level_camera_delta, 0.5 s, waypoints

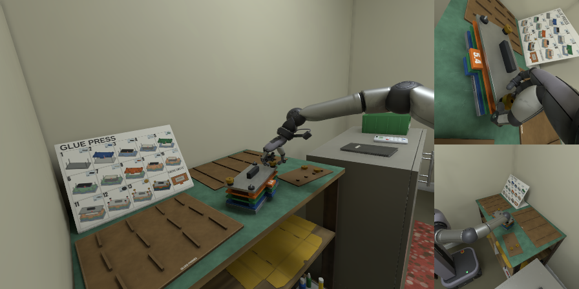R 191 277 706, 0 100 0, -100 0 -7, 18, tips 13 18 91, 14 61 91, 5 36 62, -8 34 56. Base. Camera 366, -2 24 97, 100 10 0

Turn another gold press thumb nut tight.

R489501517499500500499t500500500i500500500m500501499r500500499 B500500500
